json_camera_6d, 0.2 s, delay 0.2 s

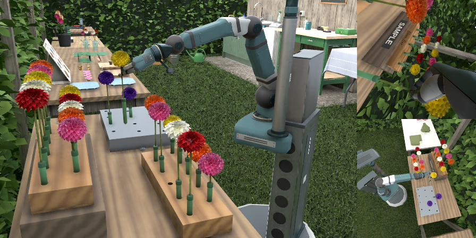R -218 -177 1353, -85 35 39, -31 27 -91, 0, tips 15 37 125, 17 53 126, 6 43 68. Base. Camera 581, 1 -94 -34
{"arm": {"position": [-0.218, -0.177, 1.353], "rotation": [0.427, 0.896, 0.122, -0.307, 0.271, -0.912], "gripper": 0.000, "thumb": [0.015, 0.037, 0.125], "index": [0.017, 0.053, 0.126], "middle": [0.006, 0.043, 0.068]}, "base": [0.000, 0.000, 0.000]}

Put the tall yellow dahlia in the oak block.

{"arm": {"position": [-0.187, -0.153, 1.253], "rotation": [0.450, 0.874, 0.185, -0.163, 0.284, -0.945], "gripper": 0.000, "thumb": [0.015, 0.042, 0.123], "index": [0.017, 0.049, 0.124], "middle": [0.006, 0.043, 0.068]}, "base": [0.000, 0.000, 0.000]}
